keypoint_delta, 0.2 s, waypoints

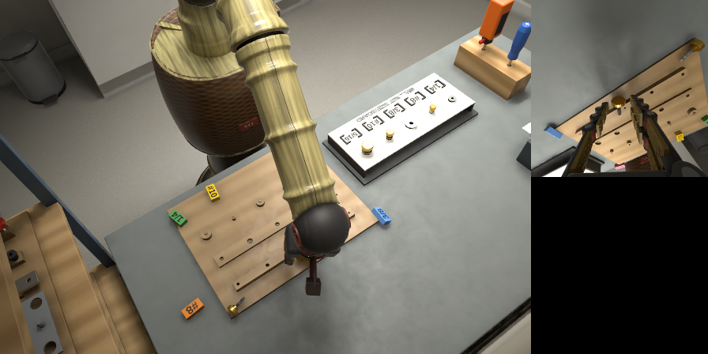R 3 826 388, -10 95 30, -100 -9 -2, 44. Base. Camera 891, -8 81 58, 100 9 0

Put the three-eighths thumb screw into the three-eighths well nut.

R500500500500500500500500500 B500501500
